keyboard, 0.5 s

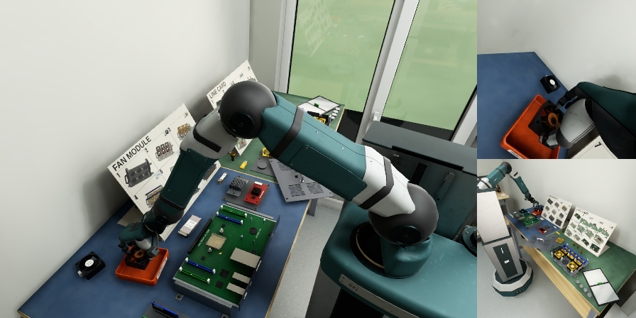R -284 773 544, -2 100 1, -97 -2 26, 36, tips 15 12 124, 15 81 125, 6 45 62. Base. Camera 832, 0 62 79, 100 0 0

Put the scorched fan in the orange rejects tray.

> f26 x16
